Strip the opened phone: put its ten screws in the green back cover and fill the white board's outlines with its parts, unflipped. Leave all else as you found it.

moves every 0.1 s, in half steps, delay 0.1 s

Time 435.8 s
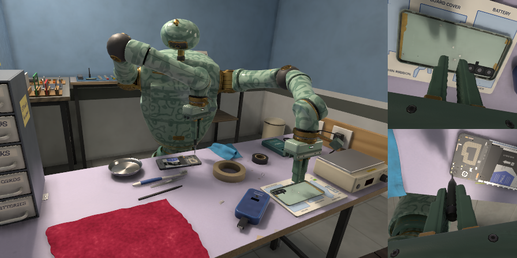C520 R506584457500600500435500424011e438506461 L583595404502600493411498454012e593526478

hold
hold
hold
hold
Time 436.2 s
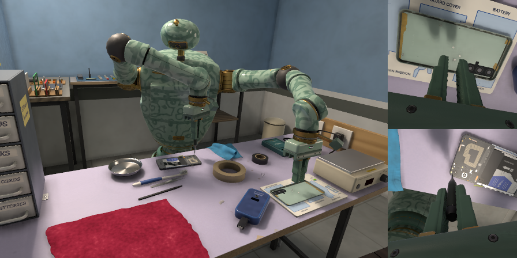C520 R506584457500600500439500421011e438506461 L583595404502600493411498454012e593526478

R500496503
R500492503500502500500
R500490503500514500500
R500490503500532500500
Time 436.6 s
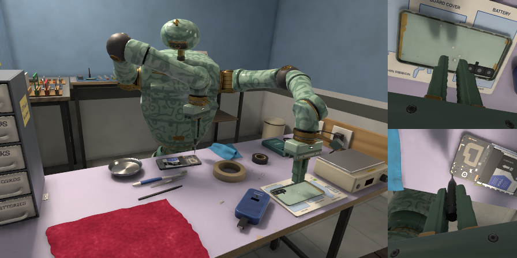C520 R506583458500600500437500422011e438505461 L583595404502600493411498454012e593526478

R501492501500566500500
R501494501499596499500
R500496503499610499500e503490506
R500498503499614499500
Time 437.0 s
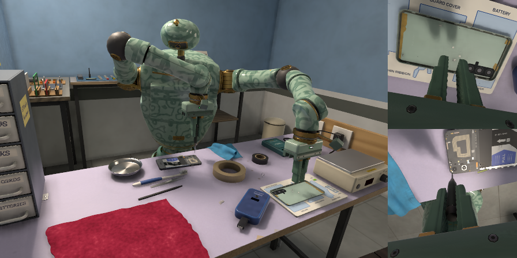C520 R506582458500600500405500468011e438504462 L583595404502600493411498454012e593526478

R501500501499614499500
R501500501499616499500
R501498499499614499500
R501498499499614499500e505492506
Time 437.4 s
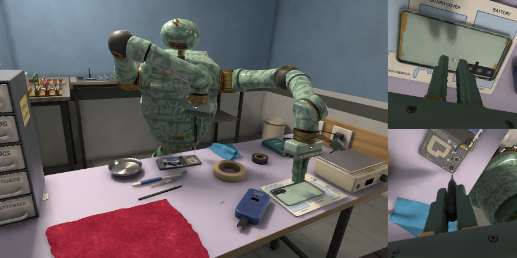C520 R507582458500600500414500551011e439503463 L583595404502600493411498454012e593526478

R501500501500614497500
R501500501499614499500
R499498499499614499500
R500498500499616499500e505488509
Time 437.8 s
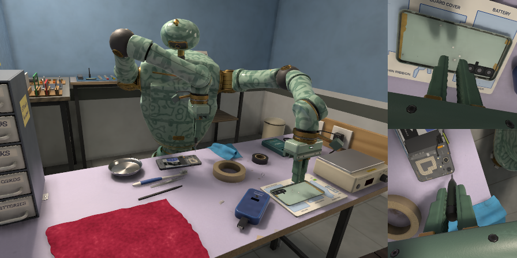C520 R507582458500600500483500599011e440502463 L583595404502600493411498454012e593526478

R500498500499616499500
R500498500499614499500
R499498499499614499500
R499500501499614499500
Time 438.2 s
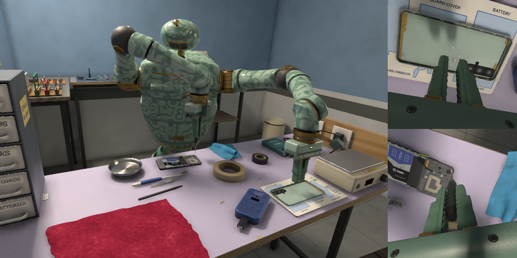C520 R507582457500600500565500576011e441499465 L583595404502600493411498454012e593526478

R499500501499614499500
R497498500499614499500e509484513
R497498500500614500500
R499498501500614500500
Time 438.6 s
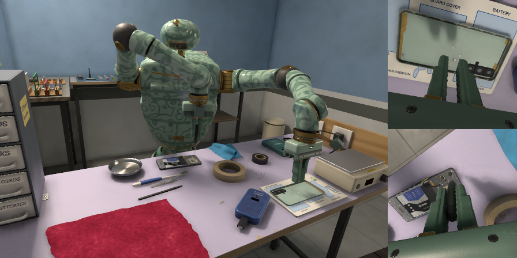C520 R507582457500600500600500500011e442497467 L583595404502600493411498454012e593526478

R499500501499614499500
R497500503499614499500
R497498503499616499500
R500498503499614499500e502490509
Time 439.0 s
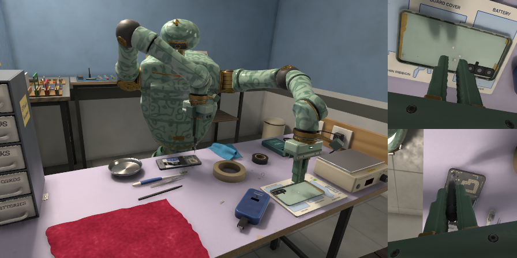C520 R506582457500600500565500424011e444494470 L583595404502600493411498454012e593526478

R500498503499614499500
R500500503500606500500
R500500503500566500500
R499498501499524499500
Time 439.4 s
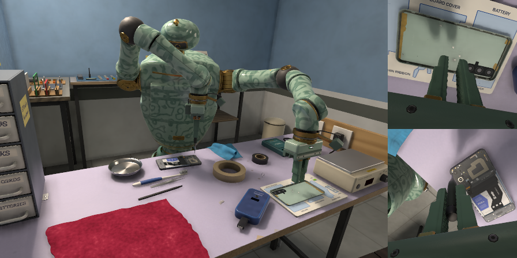C520 R506582458500600500491500400011e446491473 L583595404502600493411498454012e593526478

hold
hold
R501504501
R501510501
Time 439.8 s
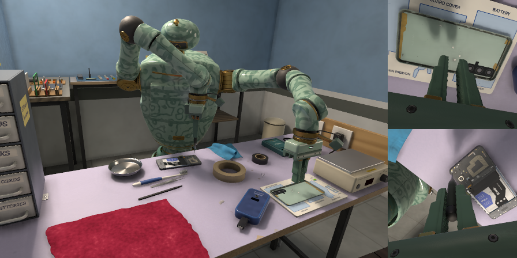C520 R506582458500600500486500401011e446490473 L583595404502600493411498454012e593526478

R499510501
R499506501
hold
hold
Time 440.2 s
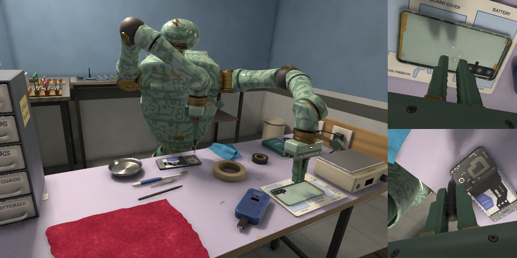C520 R506584458500600500486500401011e446491473 L583595404502600493411498454012e593526478

hold
R500502500501482501500
R500504500501464501500
R500504500500444500500
R500504500500426500500
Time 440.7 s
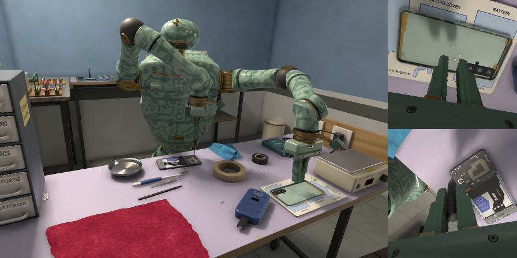C520 R506584457500600500500500400011e446492472 L583595404502600493411498454012e593526478

R500504500500410500500
R500504500501396501500
R500504500501392501500
R500502500503390500500
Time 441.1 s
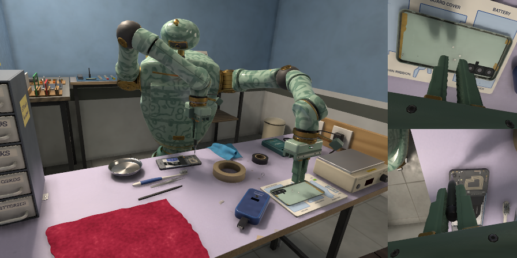C520 R506584457500600500560500420011e444495469 L583595404502600493411498454012e593526478

R501502501503392500500
R501502501500392500500
R501502501500390500500
R503502500503390500500
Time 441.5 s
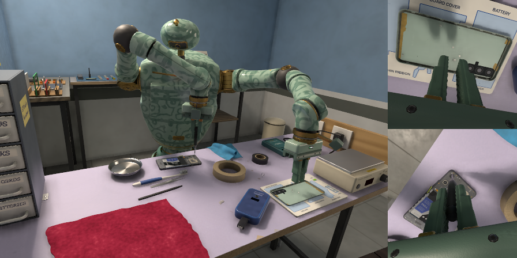C520 R507584457500600500599500489011e442498466 L583595404502600493411498454012e593526478

R503502500503390500500
R501502501501390499500
R501502501500392500500
R501502501500392500500
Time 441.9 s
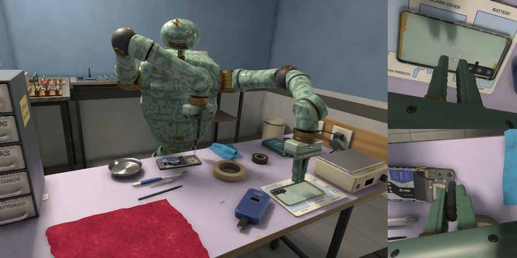C520 R507584457500600500575500566011e441501464 L583595404502600493411498454012e593526478

R501502501501390499500
R500502503503390500500
R500502503501392501500e497504497
R500502503500392500500
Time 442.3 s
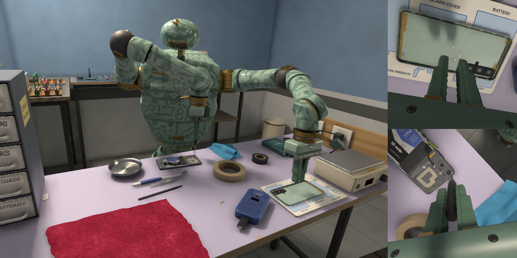C520 R507584457500600500503500600011e440503463 L583595404502600493411498454012e593526478

R500502503503390500500
R499502501503390500500
R499502501503390500500
R499502501501390501500
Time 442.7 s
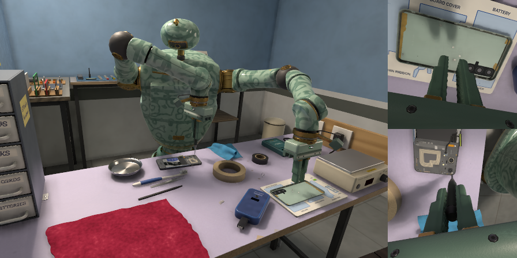C520 R507584458500600500430500571011e439504462 L583595404502600493411498454012e593525478

R499502501501392501500
R499502501501392501500
R499502501501390501500
R497502500501390501500
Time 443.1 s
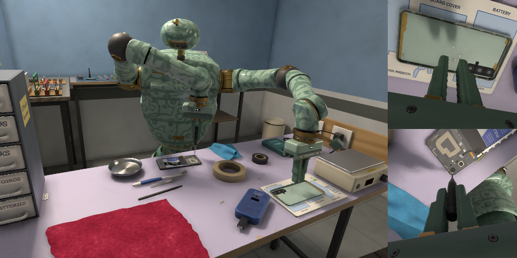C520 R506584458500600500400500497011e439505461 L583595404502600493411498454012e593525478

R497502500501390501500
R497502500501398501500
R497502500500436500500
R499502501
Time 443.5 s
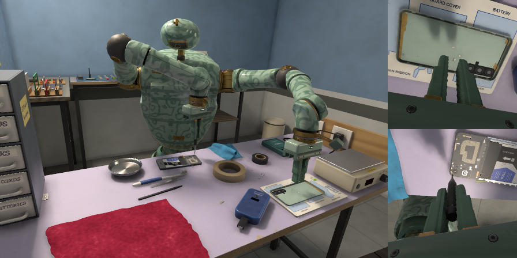C520 R506584457500600500433500426011e438506461 L583595404502600493411498454012e593525478

hold
hold
R499496501
R500492503
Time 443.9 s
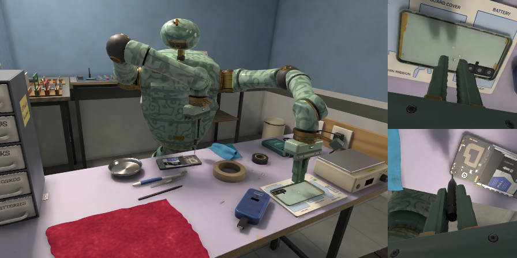C520 R506584457500600500440500420011e438506461 L583595404502600493411498454012e593525478

R501490501500512500500
R501490501500532500500e504488507
R500492503500566500500
R500494503499598499500
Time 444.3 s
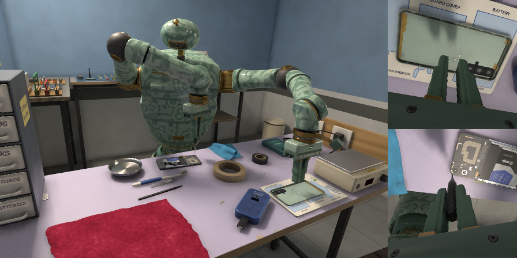C520 R506582458500600500427500432011e438505461 L583595404502600493411498454012e593525478

R501496501499610499500
R501498501499614499500
R501500501499614499500
R501500501499614499500
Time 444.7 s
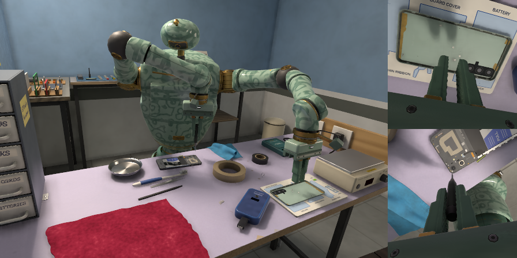C520 R507582458500600500400500509011e438504462 L583595404502600493411498454012e593525478

R500498500499614499500e508492506
R500498500499616499500
R501498501499616499500
R503500500500614497500
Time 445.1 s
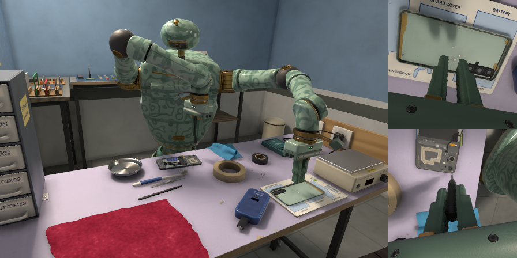C520 R507582458500600500443500582011e439502463 L583595404502600493411498454012e593526478

R501500499499614499500
R499498499499614499500e507490507
R499498501499614499500
R499498501499616499500
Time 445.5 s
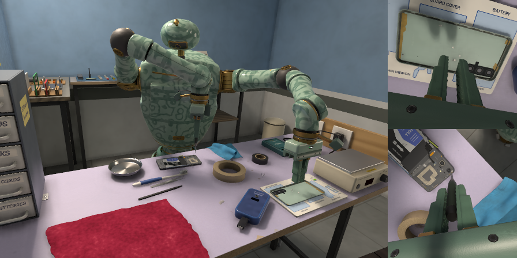C520 R507582457500600500525500597011e440501464 L583595404502600493411498454012e593526478

R500500500499614499500
R499500499499614499500e511486512
R497498500499616499500
R499498501499616499500
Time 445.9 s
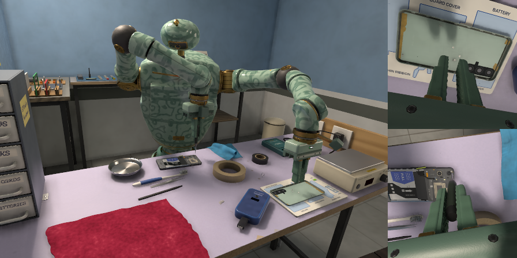C520 R507582457500600500590500543011e441498466 L583595404502600493411498454012e593526478

R499498501500614500500
R499498501500614500500
R499498501499614499500
R497500503499614499500
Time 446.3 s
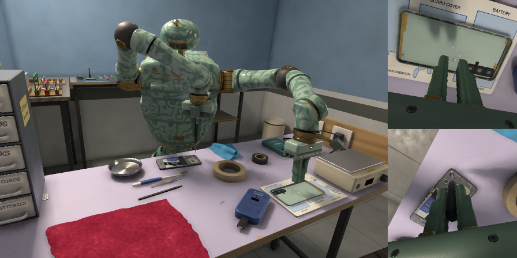C520 R507582457500600500591500459011e443496468 L583595404502600493411498454012e593526478

R499500501499614499500
R499498501500614500500
R500498503500614500500e508492509
R500498503499606499500
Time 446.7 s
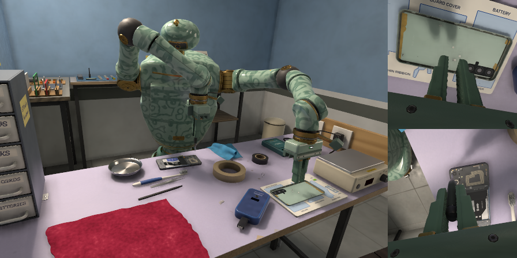C520 R507582457500600500528500404011e445492471 L583595404502600493411498454012e593526478

R499500501499566499500
R499498501500524500500
R500498503500504500500
hold
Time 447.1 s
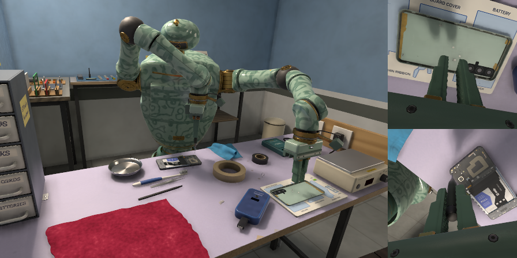C520 R507582457500600500487500401011e446491473 L583595404502600493411498454012e593526478

hold
R499504501
R499510501
R499510501
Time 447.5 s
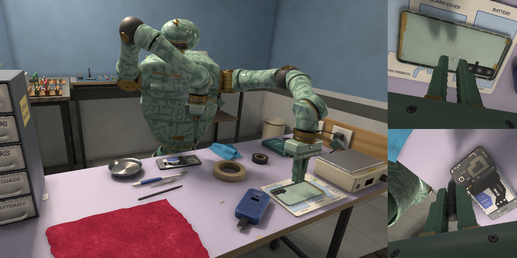C520 R506583458500600500487500401011e446491473 L583595404502600493411498454012e593526478

R500506500
hold
R500502503
hold
